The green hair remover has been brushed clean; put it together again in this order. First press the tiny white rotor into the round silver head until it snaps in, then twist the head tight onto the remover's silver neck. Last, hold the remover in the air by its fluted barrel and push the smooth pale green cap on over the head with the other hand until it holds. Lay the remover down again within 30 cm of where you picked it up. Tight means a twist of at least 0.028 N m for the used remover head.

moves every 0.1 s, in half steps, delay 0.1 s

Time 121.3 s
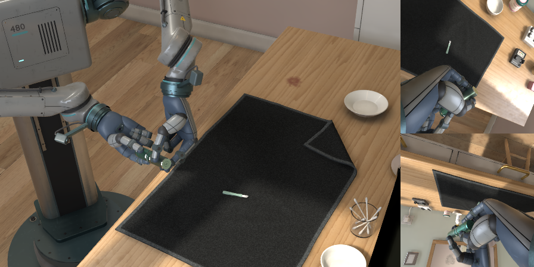C540 R459706490558469425554584507015t515533622i524563623m505562623r492529564l483531557e341672504 L468699477441545433447416490016t515469622i524438623m507437622r492471565l483469556e470628588

L503498497
Rt503523490 L503498497t501476490i498510497m500512495
Rt502522491i498489497m500489495 Lt501477491i498509498
Rt502521492m501490496 Lt501478491i499508498m500510496
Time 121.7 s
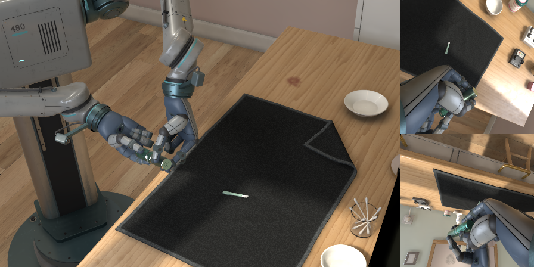C540 R459705489558469425554584507015t515533622i524564623m505562623r492529564l483531557e341672504 L468699476440545433447416490016t514470622i523439623m507438622r492471565l483469556e471629587

Rt501520492i499490497
Rt501519493 Lt501479492i499507498
Lm499509496
Rm499490496 L502500499
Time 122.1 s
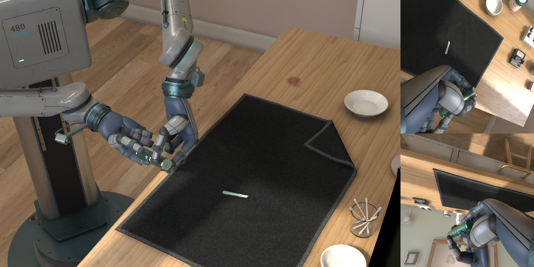C540 R459705489558469425554584507015t515533622i524563623m507562623r492529564l483531557e341672504 L468699476440545433447416490017t514470622i523438623m506437622r492471565l483469556e471629587

Rt502520492 L503498497
Rt502521492 Lt502478491i499508498m500510496
Rm500489496 L503498497
hold
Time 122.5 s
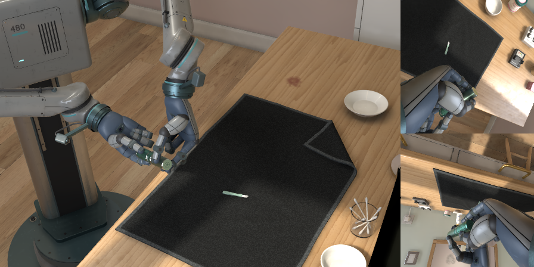C540 R459705489558469425554584507015t515533622i525564623m506563623r492529564l483531557e341672504 L468698476440545433447416490017t514469622i523438623m507437622r492471565l483469556e471629587

Rm500489495 Lt503476490i499510497m499511495
Lt503474489i499511497m499513494
Rt501520492 Lt503473488i499512497
Lt504471487i498513497m499514494
